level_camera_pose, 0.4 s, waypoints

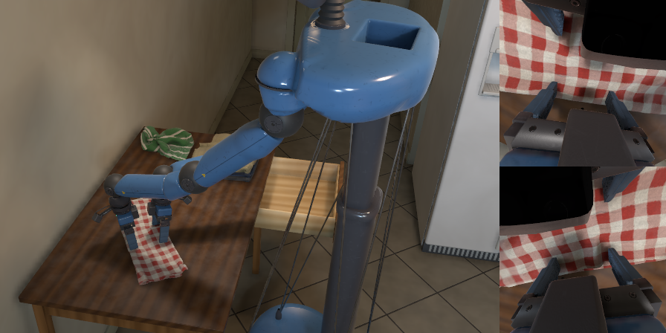R -283 1224 1487, -12 99 -5, -37 0 93, 94. L -379 1224 1449, 11 99 4, 37 0 -93, 94. Base. Camera 2041, 1 54 84, 100 -3 0
R429806622488599495463500593094 L405806612511599504537500407094 B500500500

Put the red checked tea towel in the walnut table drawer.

R429807622 L405807612
